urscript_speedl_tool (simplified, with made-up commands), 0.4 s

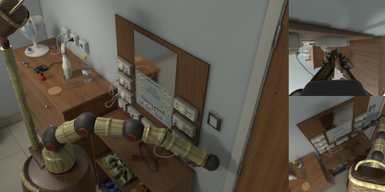R 219 1320 1221, -38 53 76, 35 84 -41, 10. Base. Camera 1513, 0 60 80, 100 0 0

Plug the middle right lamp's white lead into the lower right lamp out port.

speedl(in_tool([0.016, 0.000, 0.004, 0.00, 0.00, 0.00]), a=5)
rq_move(255)
set_base([0.000, 0.000, 0.000])
